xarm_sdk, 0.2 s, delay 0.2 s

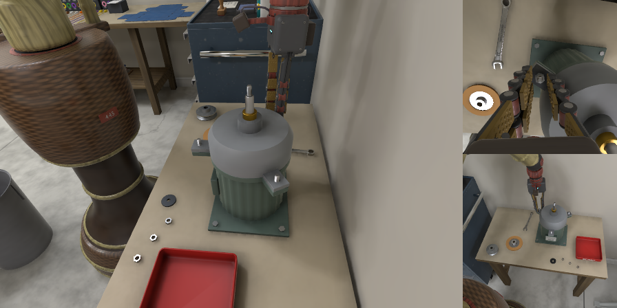R 695 113 910, 0 -9 -100, 59 -81 7, 20. Camera 881 -316 1191, -45 60 -66, 83 55 -6
arm.set_servo_cartesian([695.3, 113.0, 910.4, 175.9, 2.9, 35.8])
arm.set_gripper_position(128)

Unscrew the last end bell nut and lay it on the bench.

arm.set_servo_cartesian([696.0, 114.8, 909.2, 175.5, -1.5, -19.5])
